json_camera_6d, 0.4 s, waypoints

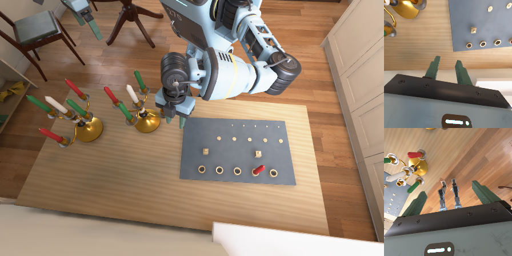R -381 -370 659, 3 42 91, -72 -62 31, 110. L -57 -20 610, -7 58 81, 91 37 -19, 38. Base. Camera 837, -3 -42 -91
{"right": {"position": [-0.381, -0.370, 0.659], "rotation": [-0.693, 0.661, -0.288, -0.721, -0.620, 0.309], "gripper": 0.110}, "left": {"position": [-0.057, -0.020, 0.610], "rotation": [0.408, -0.729, 0.549, 0.911, 0.369, -0.186], "gripper": 0.038}, "base": [0.000, 0.000, 0.000]}

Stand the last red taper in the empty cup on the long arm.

{"right": {"position": [-0.381, -0.370, 0.659], "rotation": [-0.693, 0.661, -0.288, -0.721, -0.621, 0.309], "gripper": 0.110}, "left": {"position": [0.075, 0.044, 0.633], "rotation": [0.309, -0.807, 0.503, 0.951, 0.273, -0.146], "gripper": 0.038}, "base": [0.000, 0.000, 0.000]}
